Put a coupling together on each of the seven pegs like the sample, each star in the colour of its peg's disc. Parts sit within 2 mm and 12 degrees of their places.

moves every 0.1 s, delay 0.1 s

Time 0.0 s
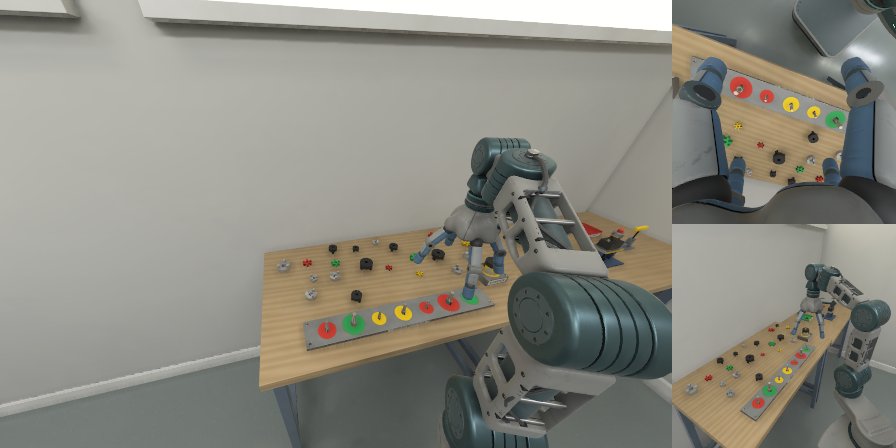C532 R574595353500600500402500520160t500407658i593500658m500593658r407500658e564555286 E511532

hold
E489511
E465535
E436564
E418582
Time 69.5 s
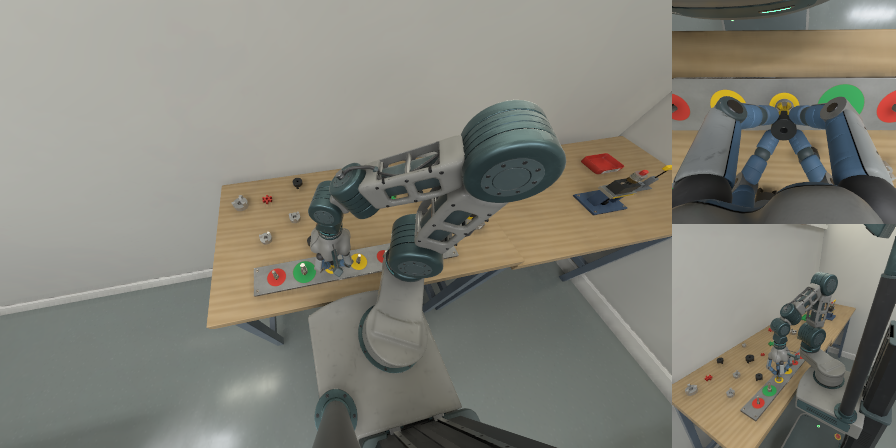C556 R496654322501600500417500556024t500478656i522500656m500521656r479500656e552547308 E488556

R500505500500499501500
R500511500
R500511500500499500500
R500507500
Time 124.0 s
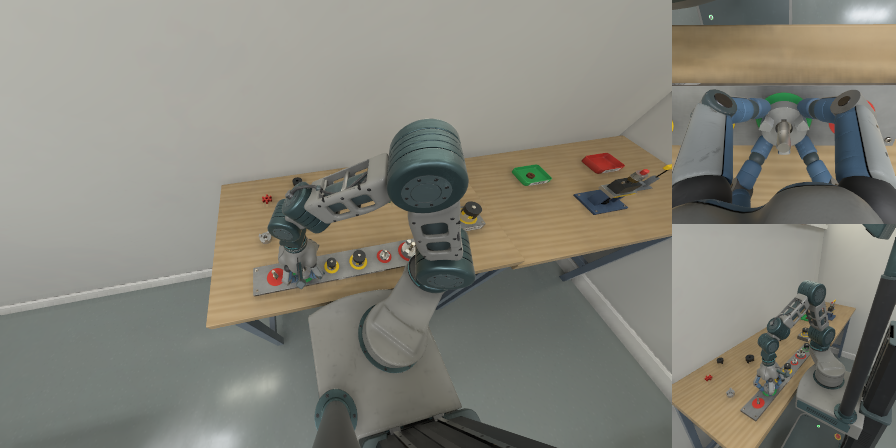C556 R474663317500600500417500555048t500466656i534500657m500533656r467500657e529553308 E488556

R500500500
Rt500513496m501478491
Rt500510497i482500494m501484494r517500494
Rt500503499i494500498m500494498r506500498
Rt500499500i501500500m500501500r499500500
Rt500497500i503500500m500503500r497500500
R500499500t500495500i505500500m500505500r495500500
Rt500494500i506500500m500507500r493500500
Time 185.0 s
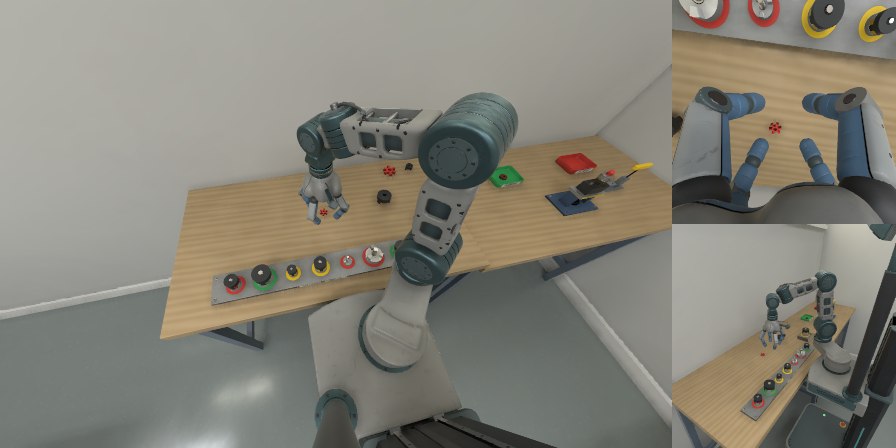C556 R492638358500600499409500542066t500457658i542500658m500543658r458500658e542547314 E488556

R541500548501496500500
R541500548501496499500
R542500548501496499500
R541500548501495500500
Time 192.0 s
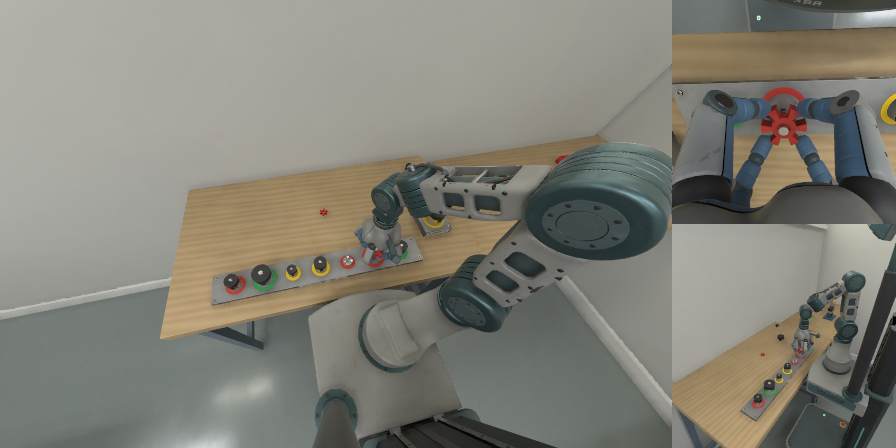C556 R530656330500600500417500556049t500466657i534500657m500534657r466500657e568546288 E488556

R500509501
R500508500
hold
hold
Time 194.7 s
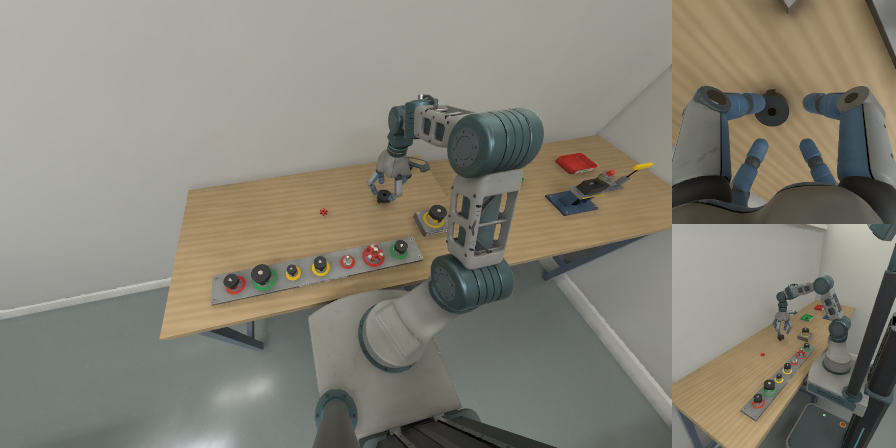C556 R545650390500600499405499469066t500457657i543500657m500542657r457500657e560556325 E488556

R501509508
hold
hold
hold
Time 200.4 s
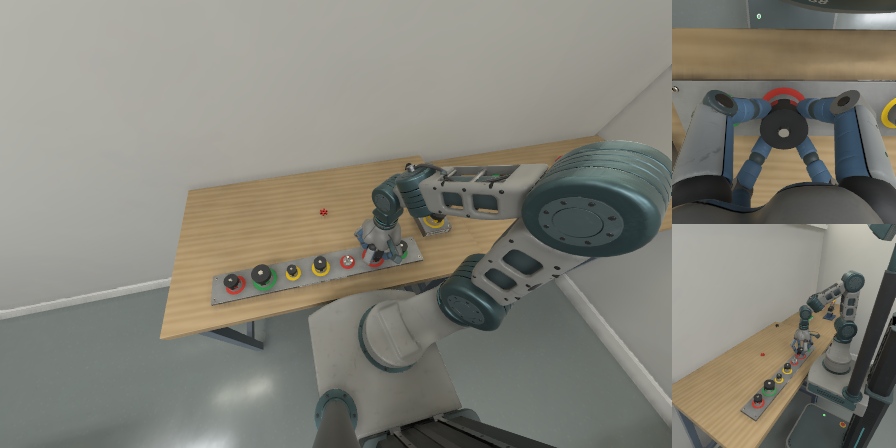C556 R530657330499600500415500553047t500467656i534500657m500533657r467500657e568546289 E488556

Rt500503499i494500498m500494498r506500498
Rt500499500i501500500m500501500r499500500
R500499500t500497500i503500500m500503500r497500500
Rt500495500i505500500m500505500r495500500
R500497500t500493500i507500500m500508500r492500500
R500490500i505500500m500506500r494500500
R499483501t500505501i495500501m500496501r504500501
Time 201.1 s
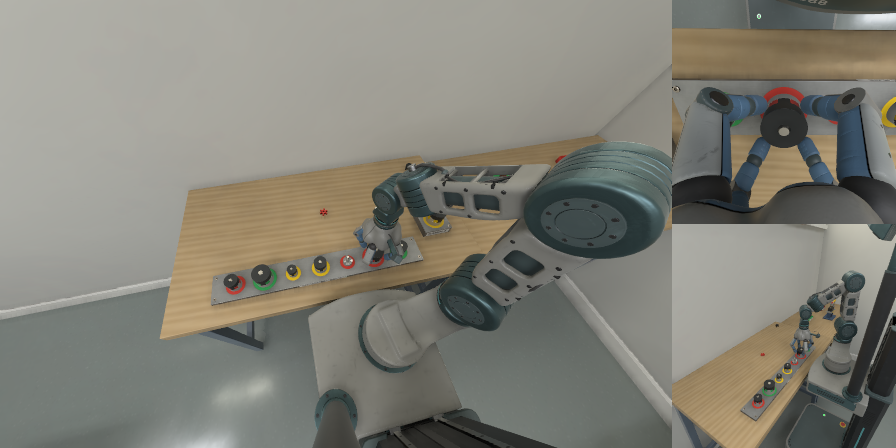C556 R530656330499600500415500553059t500460657i539500657m500538657r462500657e568546288 E488556

R496481504t500510501i489500501m500489501r511500501
R491483510500499499500t500511500
R483490519500497499500t500504499i493500498m500493498r507500498
R474497528500496500500t500503500i497500500m500497500r502500500
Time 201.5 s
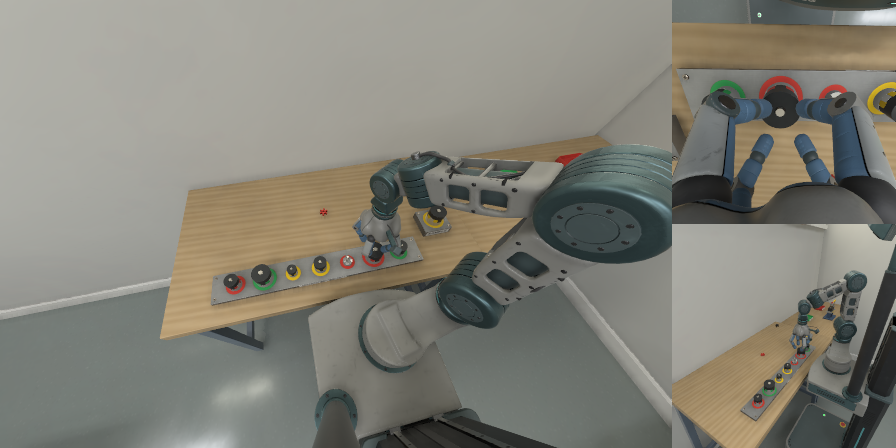C556 R527648333500600500415500552044t500469657i532500658m500532658r469500658e570546287 E488556

R466500537500495500500t500505499i491500497m500491497r509500497
R461501543500494500500t500501501i500500501m500500501r500500501
R459501546500493500500
R458500546501493500500m500504501
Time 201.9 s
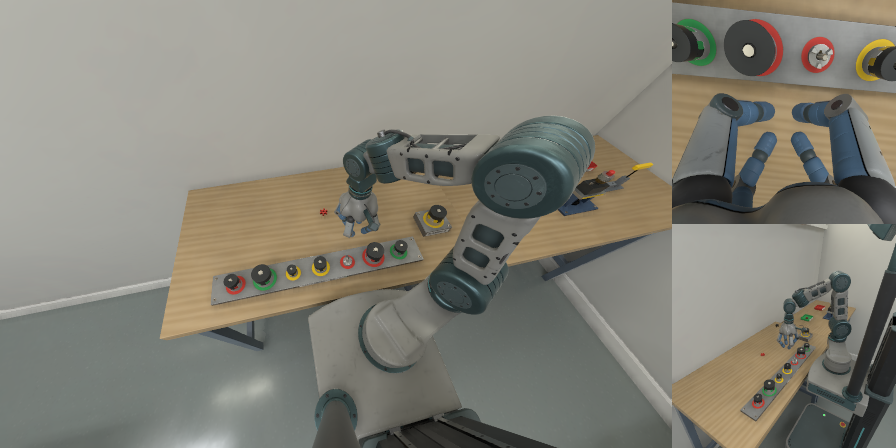C556 R512648349500600499411501545037t500471657i527500657m500527657r473500657e558548302 E488556

R458500546501493501500t500499500
R459501544501493501500i501500500r499500500
R464507540501494500500e469519533
R470513533501495500500e472518528
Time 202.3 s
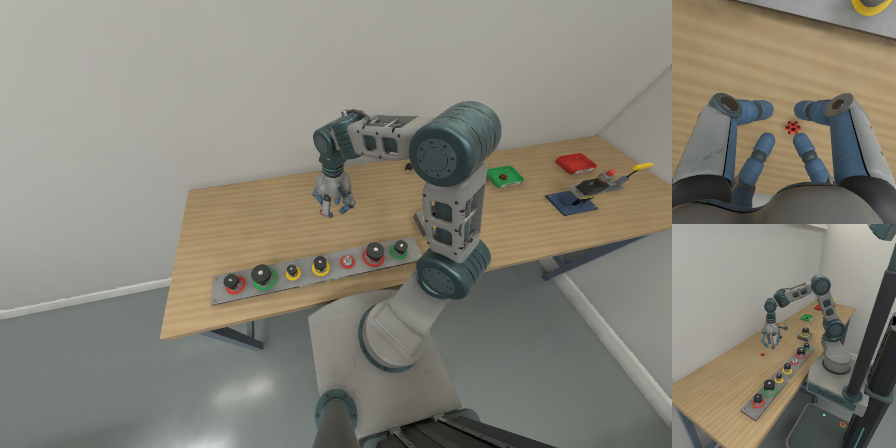C556 R495649368500600499407501536041t500470658i530500658m500530657r470500658e542553320 E488556

R480515522e479513521
R487513514501498501500e487508513
R494508506e495504505
Re499502501
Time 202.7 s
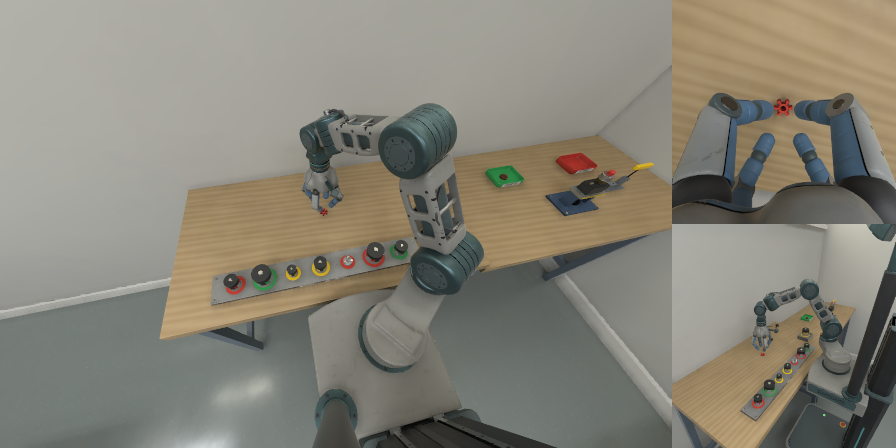C556 R487654377500600499405501532041t500470658i530500658m500530657r470500658e533558329 E488556

hold
hold
R501507500
R501515500
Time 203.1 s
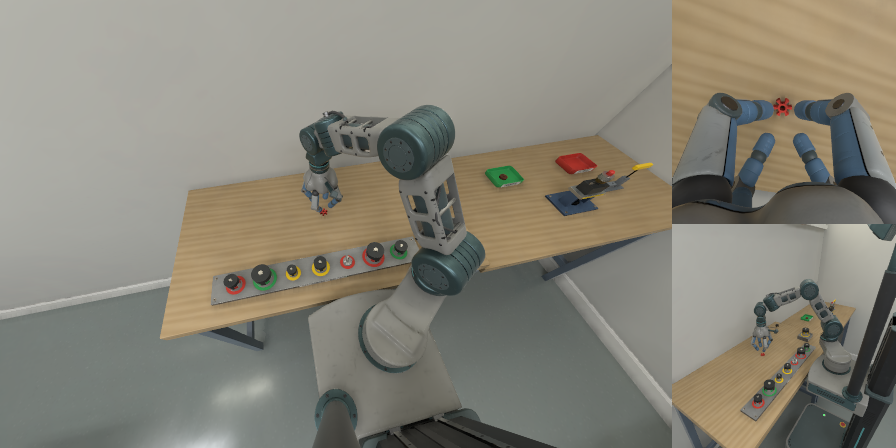C556 R487655377500600500405500531041t500470658i530500658m500530657r470500658e532559330 E488556

R501520500
R501521500
R501519500500501500500
R501515500t500505500i495500500m500495500r505500500
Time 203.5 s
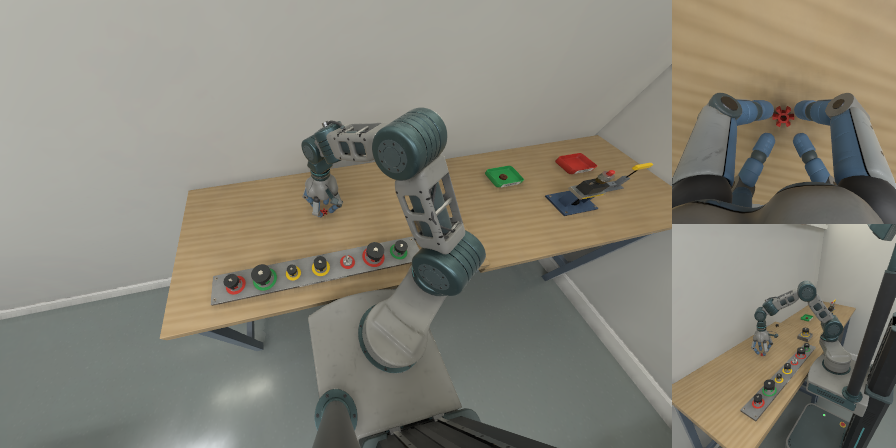C556 R487663377500600499405500532041t500470658i530500658m500530657r470500658e530562332 E488556

R500510500
R500506500t500505500i495500500m500495500r505500500
R500503500t500501499i498500499m500499499r502500499
Rt500504499i494500498m500494498r507500498
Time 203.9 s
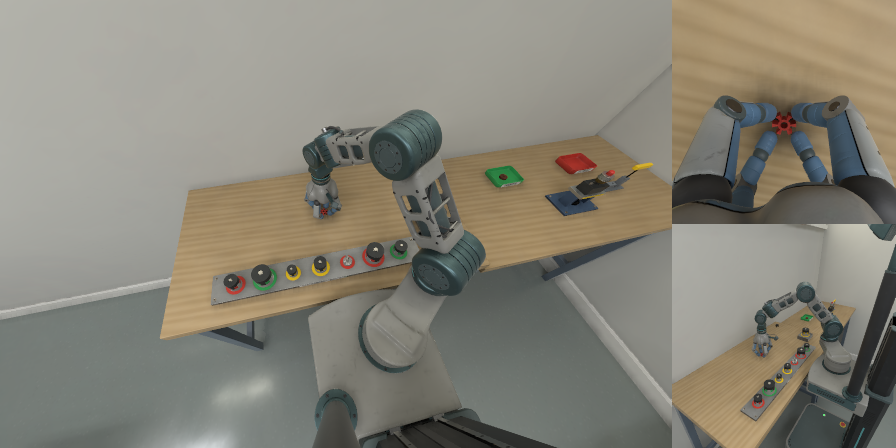C556 R487667378500600500405500532031t500475658i525500658m500525657r475500658e529563333 E488556

Rt500507497i489500496m500490496r511500496
Ri490500496m500490496
hold
Rt500505498m500493497
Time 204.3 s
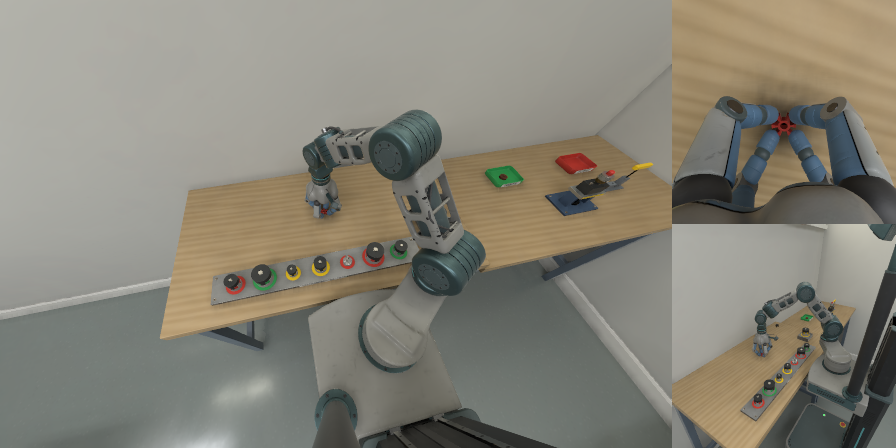C556 R487667377500600500405500532025t500477656i522500656m500522656r478500656e529563333 E488556

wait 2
R500498499
R500493498
R502486494500501500500
R505480487500502500500
R511472474500504500500
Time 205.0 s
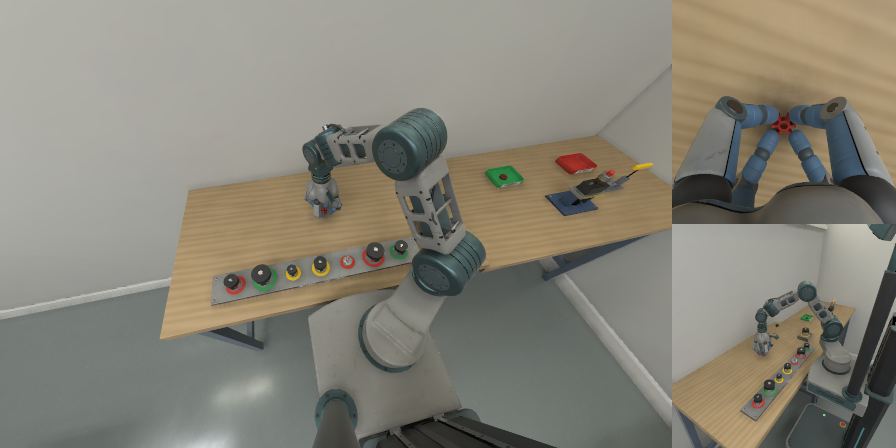C556 R488663375500600500406500533025t500478656i522500656m500522656r478500656e530562332 E488556

R516467461500505500500
R521475449500507500500
R524488440499509499500
R526496436499510499500
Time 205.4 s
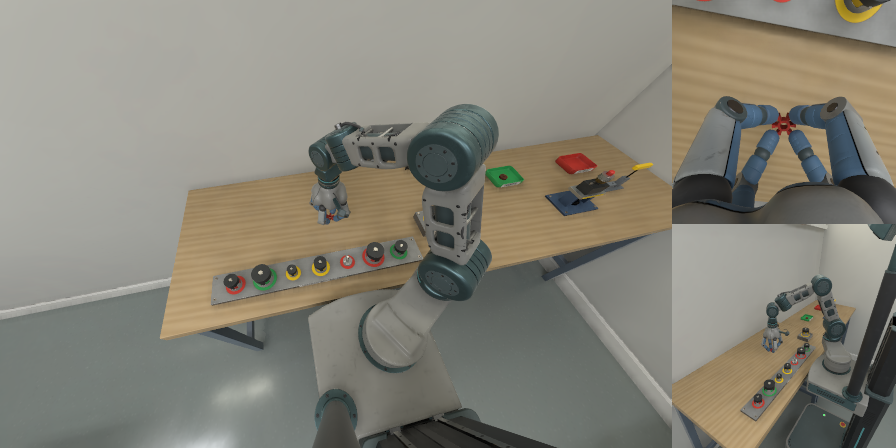C556 R495652358500600501409499542025t500478656i522500656m500522656r478500656e541553318 E488556

R525499437499510500500e533490458
R523500444499508500500
R519501453499506500500
R512505468499505500500
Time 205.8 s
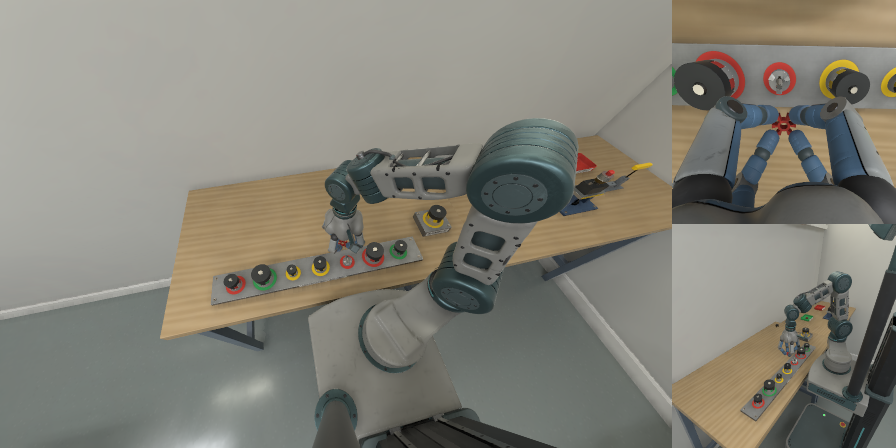C556 R505652333500600501415499553025t500478656i522500656m500522656r478500656e554548301 E488556

R507507481r508500496
R504505491499501499500
R501502497
R500501500499500500500
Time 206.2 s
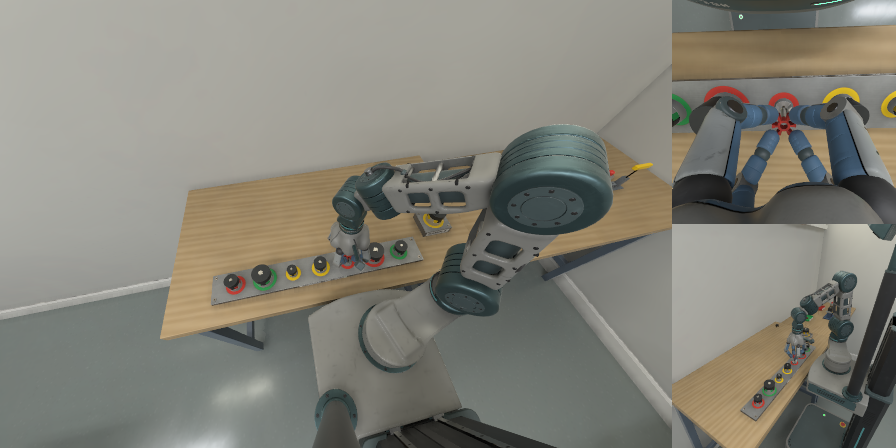C556 R508654325500600501417500556025t500478656i522500656m500522656r478500656e559547296 E488556

R500500500
hold
R500500500
R500503500500501500500
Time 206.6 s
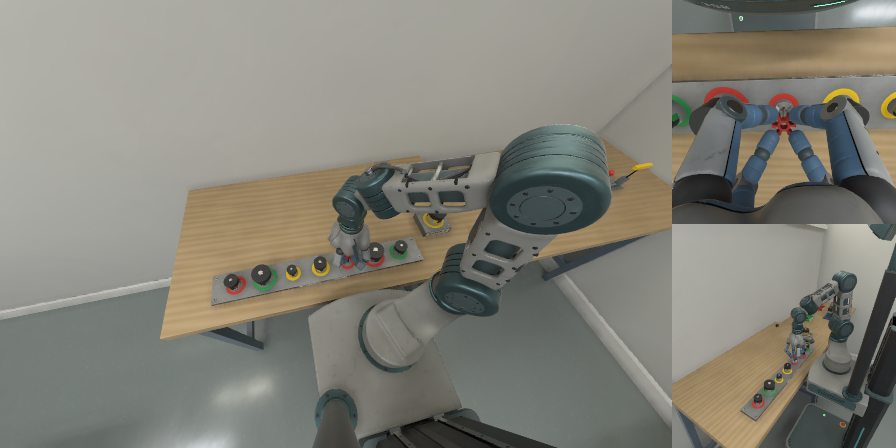C556 R508654325500600500417500556025t500478656i522500656m500522656r478500656e559547296 E488556

R500506500500502500500
R500509500
R500511500
R500511500
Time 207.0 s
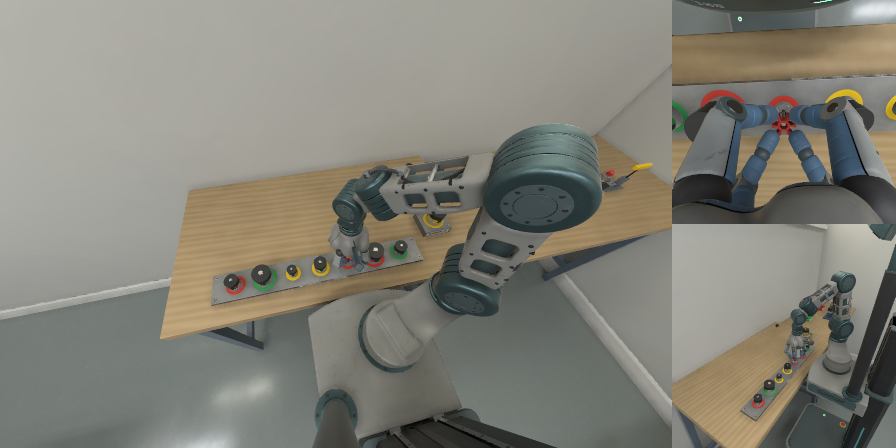C556 R508657325500600500418500558025t500478656i522500656m500522656r478500656e558547297 E488556

R500509500
R500508500
R500507500
R500504500
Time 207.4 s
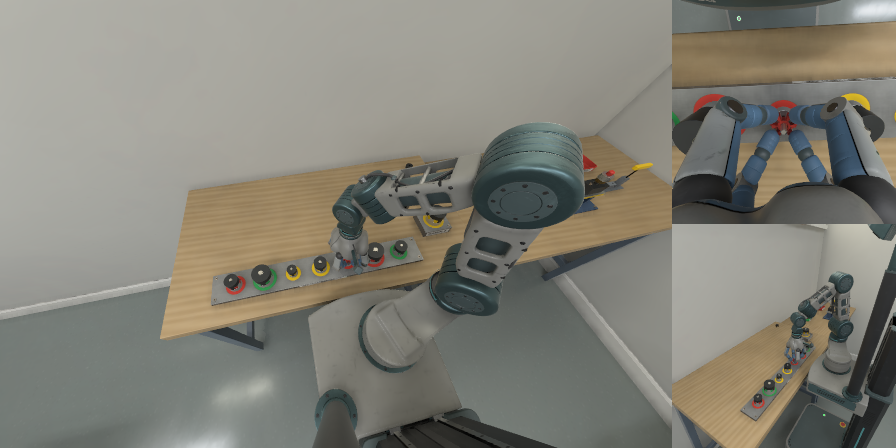C556 R508661325500600500418500558025t500478656i522500656m500522656r478500656e555548298 E488556

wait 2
Rt500502499i496500498m500496498r504500498
R501500500t500500501i500500501m500501500r500500501
Rt500498500i502500500m500502500r498500500
R500500500t500496500i504500500m500504500r496500500
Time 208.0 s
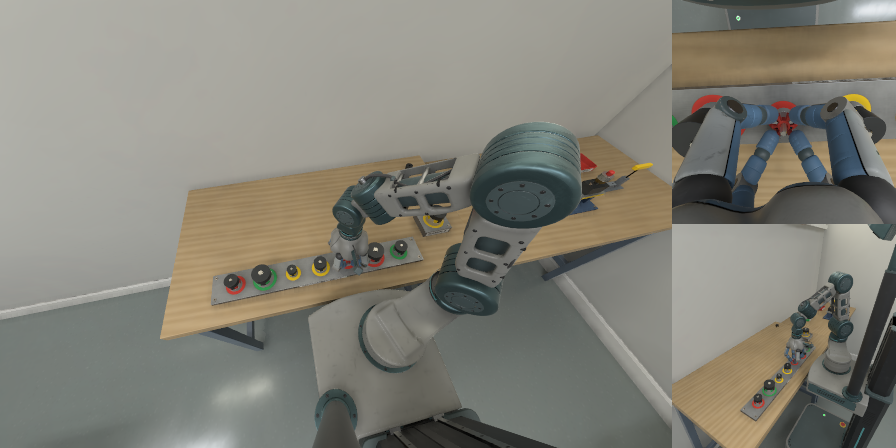C556 R508661325500600500418500558026t500477657i522500656m500522656r478500656e555548299 E488556

R500499500
R500497500i503500500r497500500
R501490501t500498501i503500501m500503501r497500501
R503482504500499500500t500497501i504500501m500504501r496500501
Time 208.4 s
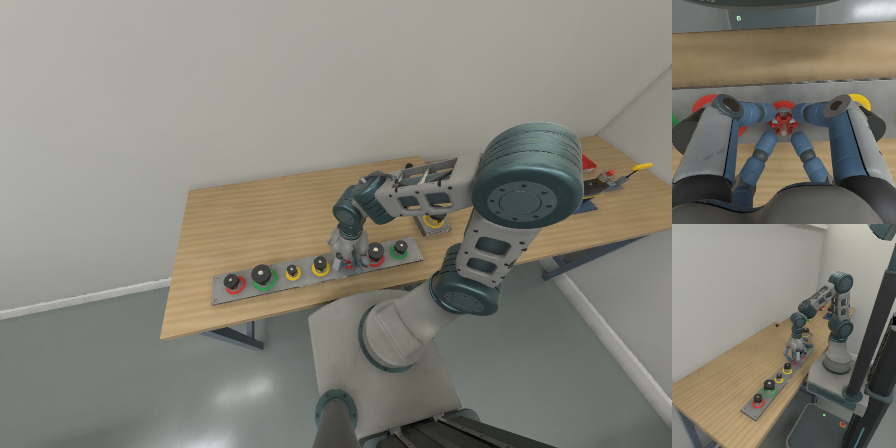C556 R508661325500600500418500558034t500473657i526500656m500526656r474500656e555548298 E488556

R507474513500498500500
R513470523500496500500t500498500
R522479535500494500500
R528491545500492500500t500499500i501500500r499500500
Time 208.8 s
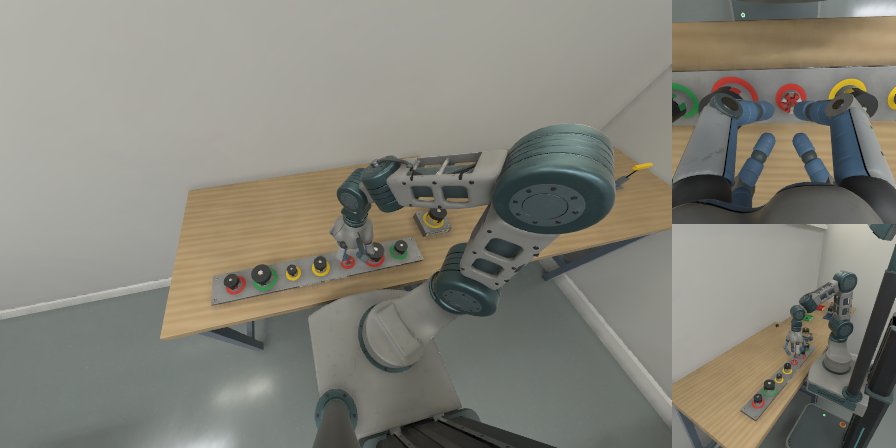C556 R511651331500600500416500555040t500470657i529500657m500529657r471500657e561547296 E488556

R532498553500491499500
R535500556500490499500
R536500557501490499500
R536500557501490500500
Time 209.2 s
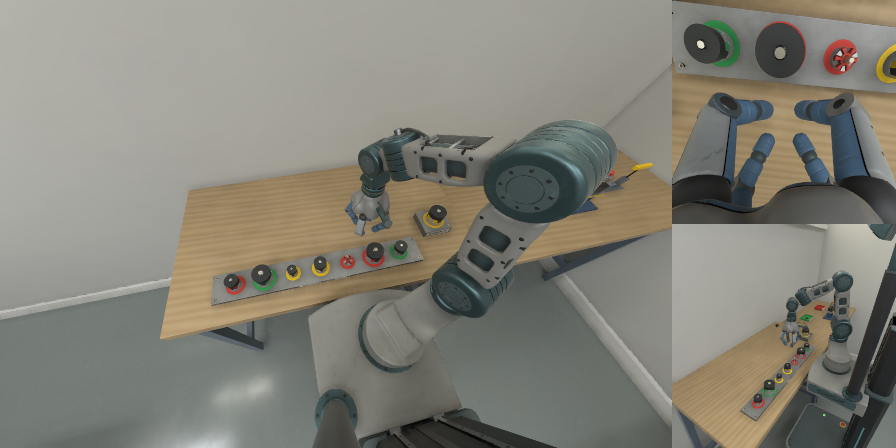C556 R525648352500600499410500544041t500470657i530500657m500530657r470500657e561547301 E488556

R535501558501490500500
R536501558501490499500e500513536
R536501558501490499500e503517537
R535501557501490500500
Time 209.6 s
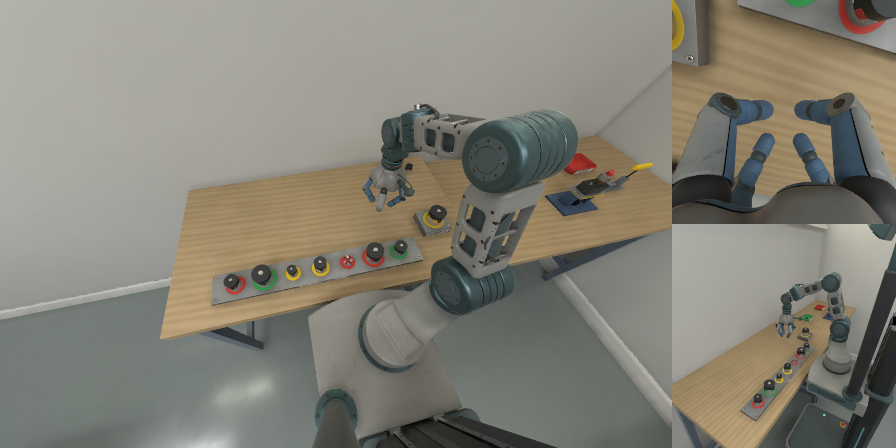C556 R540648376500600499405500530041t500470657i530500657m500530657r470500657e560551315 E488556

R535501558501490500500
R535501559501490499500
R535501558501490499500
R535501558501490500500
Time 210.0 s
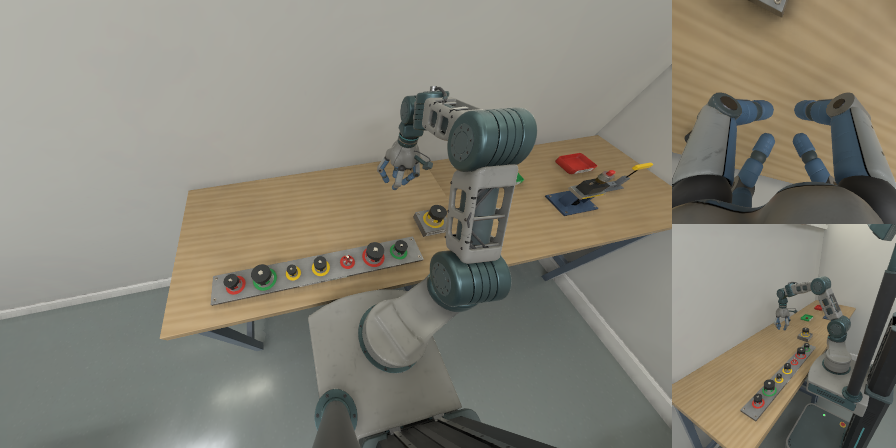C556 R555648400500600499401500515041t500470657i530500657m500530657r470500657e563560333 E488556

R534501558502490500500
R533502557502491499500
R529508550501492499500
R524514541501493500500
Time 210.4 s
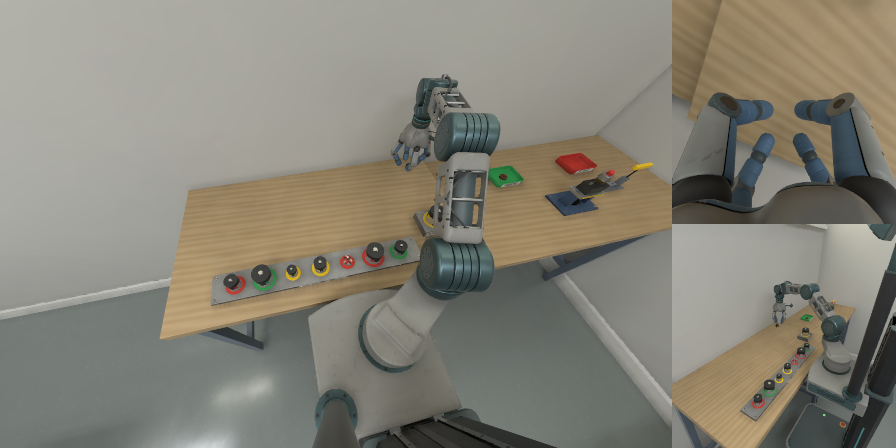C556 R570648425500600499400500501041t500470657i530500657m500530657r470500657e565574354 E488556

R516517529501495500500
R509515518501497499500
R503509509501498499500
hold
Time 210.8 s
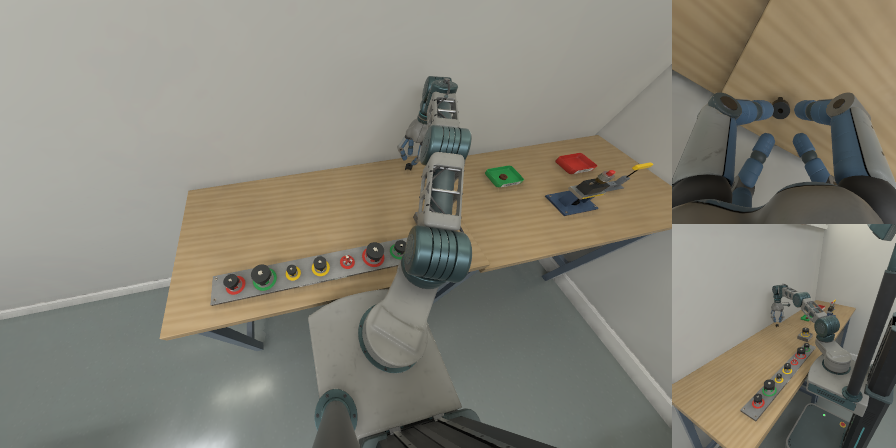C556 R578654437499600499400499493041t500470657i530500657m500530657r470500657e565590367 E488556

hold
hold
hold
hold
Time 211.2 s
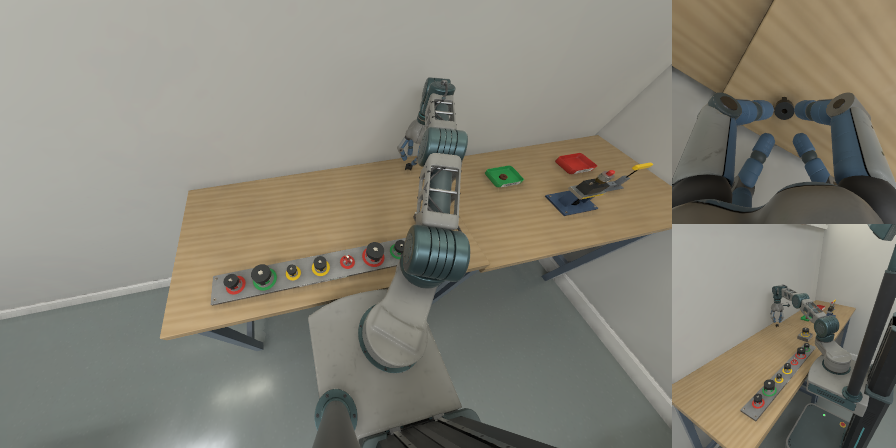C556 R579655438500600500400500492041t500470657i530500657m500530657r470500657e565591367 E488556

R500506500
R500514500
R500518500
R500519499
